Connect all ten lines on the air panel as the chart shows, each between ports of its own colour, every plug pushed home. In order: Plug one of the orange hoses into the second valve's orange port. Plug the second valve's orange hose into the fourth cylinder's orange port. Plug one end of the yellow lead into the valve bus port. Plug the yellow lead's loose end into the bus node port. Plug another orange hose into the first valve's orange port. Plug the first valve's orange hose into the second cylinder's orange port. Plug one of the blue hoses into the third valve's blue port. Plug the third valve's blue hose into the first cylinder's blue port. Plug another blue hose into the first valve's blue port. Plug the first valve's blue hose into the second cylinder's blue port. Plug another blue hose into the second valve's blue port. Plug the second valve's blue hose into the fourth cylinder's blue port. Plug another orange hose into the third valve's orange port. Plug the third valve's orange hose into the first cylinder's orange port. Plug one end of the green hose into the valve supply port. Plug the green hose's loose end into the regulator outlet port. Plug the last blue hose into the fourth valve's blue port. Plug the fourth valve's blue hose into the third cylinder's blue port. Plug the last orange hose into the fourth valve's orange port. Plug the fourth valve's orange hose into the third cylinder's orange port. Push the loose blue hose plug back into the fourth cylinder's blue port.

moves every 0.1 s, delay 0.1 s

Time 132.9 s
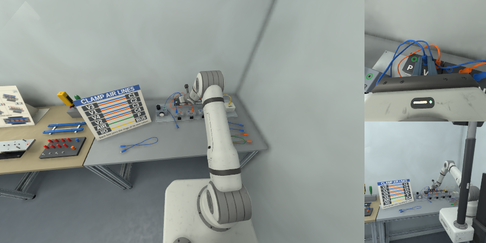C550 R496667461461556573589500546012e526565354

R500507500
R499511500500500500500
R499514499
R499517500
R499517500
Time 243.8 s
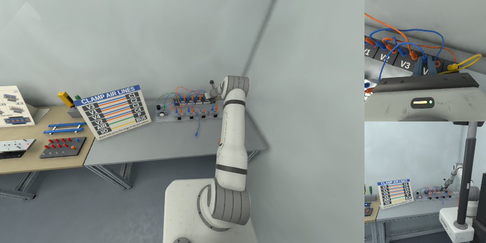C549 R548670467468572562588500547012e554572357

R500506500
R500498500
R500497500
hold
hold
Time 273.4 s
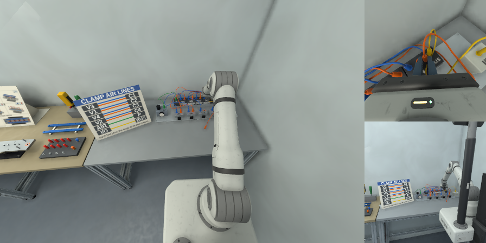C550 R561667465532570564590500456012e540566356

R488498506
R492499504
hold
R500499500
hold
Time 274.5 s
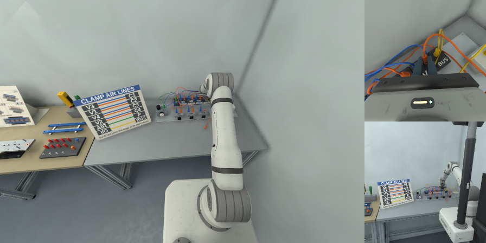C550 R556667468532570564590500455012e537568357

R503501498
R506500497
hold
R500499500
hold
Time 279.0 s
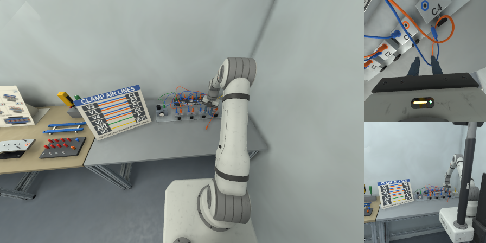C550 R548666410493599486589500455029e544549344

R500515479482500509500
R500517481482500509500
R500521487482500509500
R500522494483500509500
R500515497490500505500
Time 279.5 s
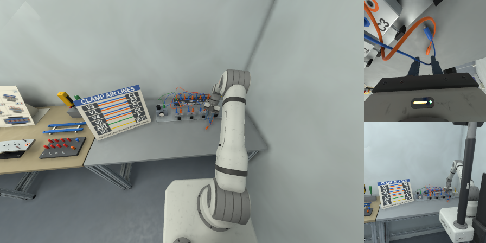C550 R548675401477587455589500455029e550564353

R501505499496500502500
R500499499
hold
hold
hold
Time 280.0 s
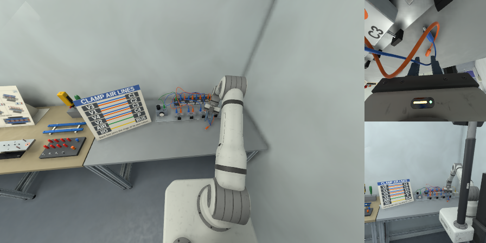C550 R548678401474583450589500455029e551572357

hold
hold
hold
hold
hold
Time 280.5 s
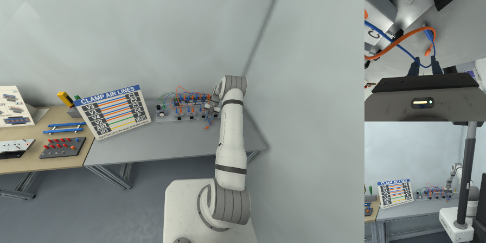C550 R548678401474583450589500455029e551572357

hold
hold
hold
hold
R499502495497506502490
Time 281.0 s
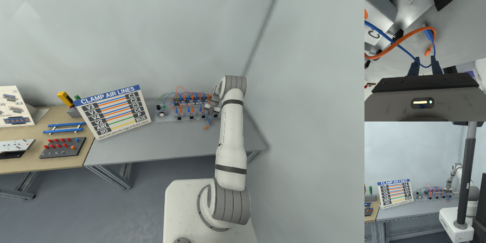C550 R548678401474583450589500455029e551572357

R498505491494512504490
R498507490492515505490
R498507490492515506497
R498507491492515506500
R498509491493515506500
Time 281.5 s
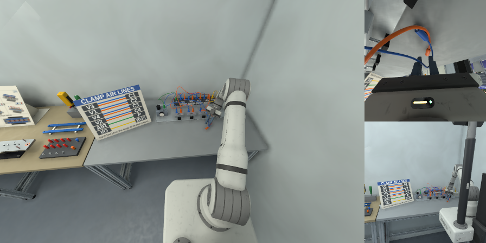C550 R547680396457574448577500436016e556575358

R499511494494513506500
R500511496496510505500
R500511498498506503500
R499511499499502501492
R498511500500500500492
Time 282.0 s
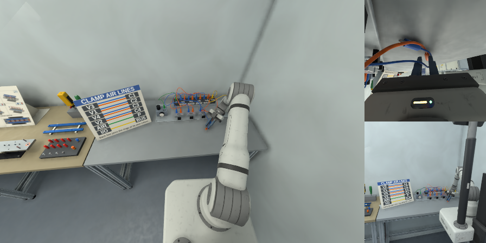C549 R547684395443566452564500424016e562580359

R496511500500500500492
R495511500501500500500
R496511498501500500495
R495510497
hold
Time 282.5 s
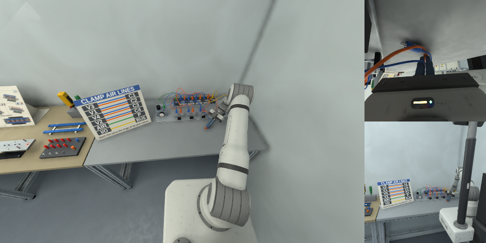C550 R548685395442566452564500423003e563582359

hold
hold
hold
hold
hold
R495508497500500499526
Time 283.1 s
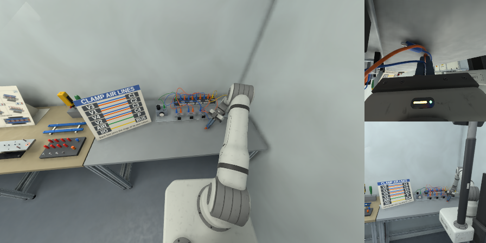C550 R548685395442566452564500423003e563582359

hold
R496508497
hold
hold
hold
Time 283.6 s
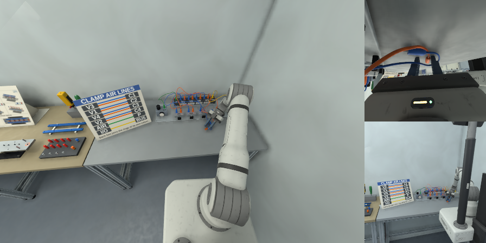C550 R547687394442566452564500423029e563582359

R502493501
R505479504
R508467507
R509464507
R508472505
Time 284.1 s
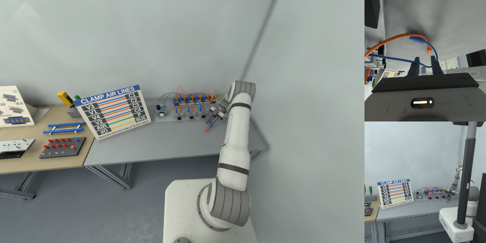C550 R549677396443566452564500423029e563578357

R504486503
hold
hold
hold
R500500499
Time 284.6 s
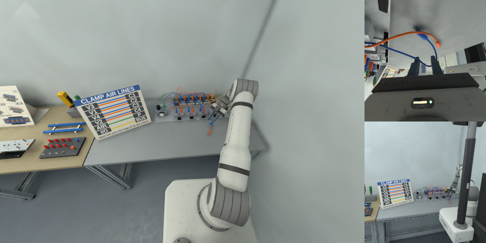C550 R551672398443566452564500423029e563575356

hold
R500497500500495500500
R499492501501487500500
R498489502501482499500
R497488501501481499500
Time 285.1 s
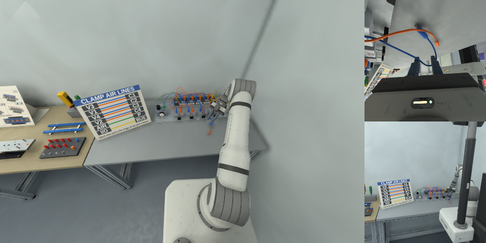C550 R550670398449567446573500432029e562575356

R498488501501480499500
R498487501501480499500
R498488501501480499500
R498488500501480499500
R498488500501480499500
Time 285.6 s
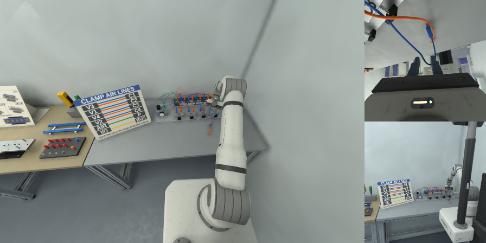C550 R549664398472569433592500462029e553575358

R498487500501480500500
R498487499501480500500
R498487499501480499500
R497488499502480499500
R497488498502480500500
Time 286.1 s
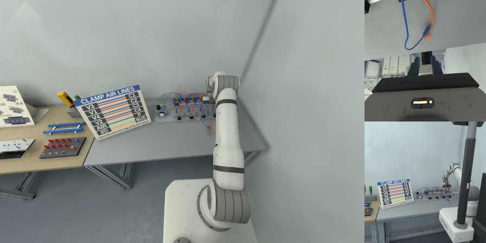C550 R548657398499570429600500498029e544572358

R498488497501481500500
R498488495501481500500
R498489494501480500500
R497490492501480500500
R497493490501480501500
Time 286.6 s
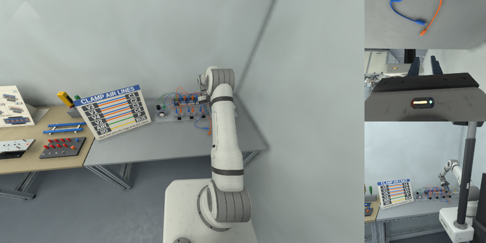C550 R547651396523572435594500534029e536563354

R498496488502480501500
R498499487502480500500
R498500487501481500500
R498502488501481501500
R498503488501480501500
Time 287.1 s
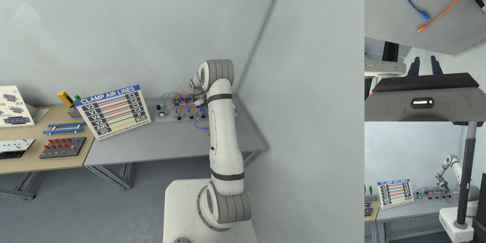C550 R546650390544574449576500565029e529552346

R498504487501480501500
R498506487501480501500
R499507488501480501500
R499507489501481501500
R498507490501481501500
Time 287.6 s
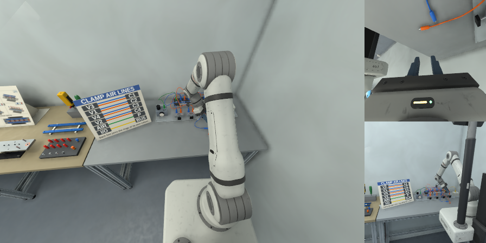C550 R545653383558576469547500588029e524543337

R499508491500480502500
R499510491500480502500
R499511492500481501500
R499510494501481501500
R499511495501480502500
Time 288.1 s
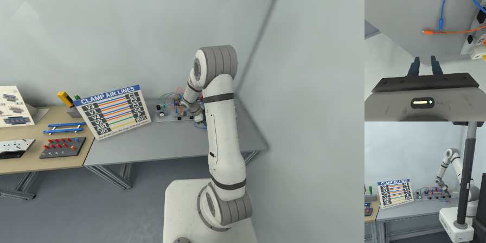C550 R545658379563577491513500599029e521537331

R500511495500480502500
R500511495500480501500
R500511496500480501500
R501512496500480502500
R501512497499481502500
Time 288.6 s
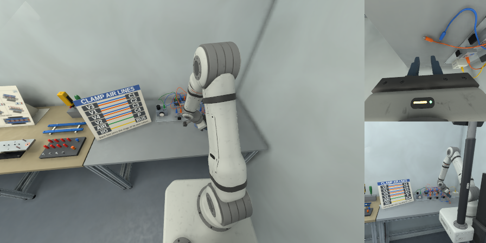C550 R545664376559579514477500597029e521535327

R501511498499481501500
R501511498500480501500
R501511498500480501500
R502511498499480501500
R501512498499480501500
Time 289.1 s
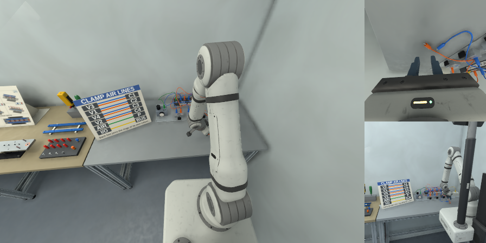C550 R545670375549581533444500583029e523534327

R501512498499481501500
R502511499499480501500
R502511499499480501500
R501512498499480501500
R500509499499484501500
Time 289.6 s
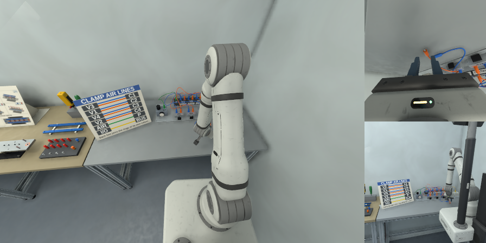C550 R546677374533582546418501557029e528536330

R500504500
hold
hold
R500500500
R500500501500504500500
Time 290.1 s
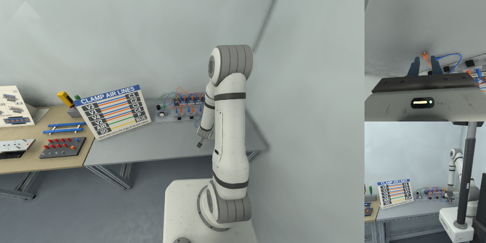C550 R546679374527583549412500548029e532537332

R500500502500512500500
R499500503500518500500
R499500503500519500500
R500499503500519500500
R500499504500520500500
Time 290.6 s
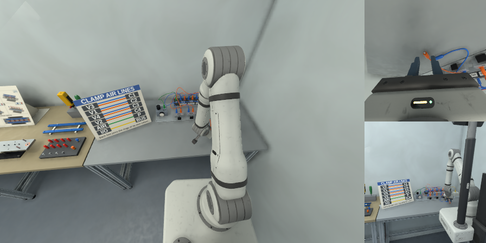C550 R546679375539583540427500569029e527538333

R499500504500520500500
R499500504500520500500
R501500503500520500500
R501499504500520500500
R500499504500520500500
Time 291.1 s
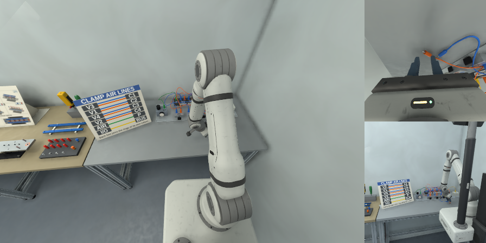C550 R546679377551583524457500590029e523541335

R500500504500520500500
R501500503500519500500
R502500504500519500500
R502500504500520500500
R501500504500520500500
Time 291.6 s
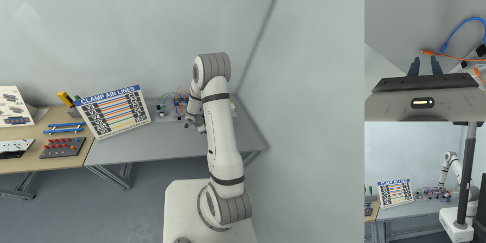C550 R547678380556583505492500600029e522544338

R501499504500520500500
R501500504500519500500
R502500504500519500500
R502500504500520500500
R502499503500520500500
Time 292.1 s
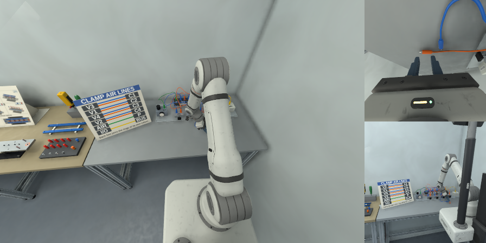C550 R547678382554583484528500596029e523549343

R502499504500519500500
R503500504500519500500
R503500504500520500500
R503500503500520500500
R503500503500519500500
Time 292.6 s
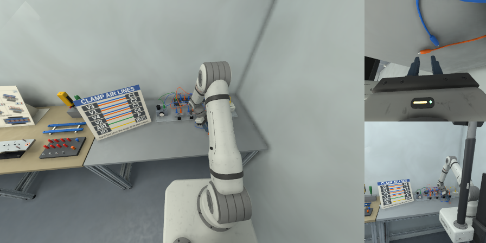C550 R548678384545583466560500580029e527554347

R503499503500519500500
R503500503500520501500
R503500503500520501500
R503500503500520500500
R502500503500519500500
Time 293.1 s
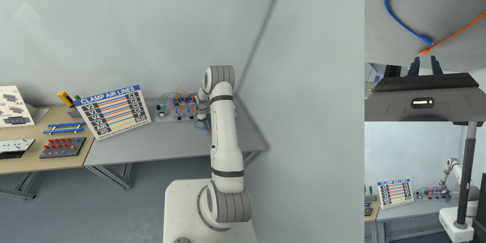C550 R550678385530583452585500553029e534559351

R503499503500519500500
R504499502500520500500
R504500502500520500500
R503500502500519500500
R503500503500519500500
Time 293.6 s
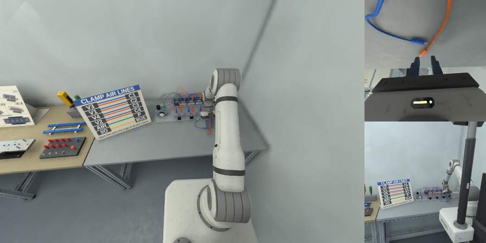C550 R551678387511583445598500520029e541563353

R503500502500520500500
R504500502500520500500
R503499501500519500500
R503499501500519500500
R503500502501520501500
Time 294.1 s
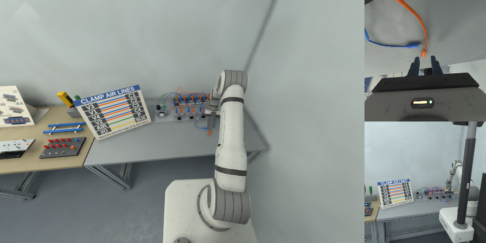C550 R553678388491583444599499484029e548565354

R504500502501520501500
R503500501500515500500
R501499500500507500500
R500500500500502500500
hold
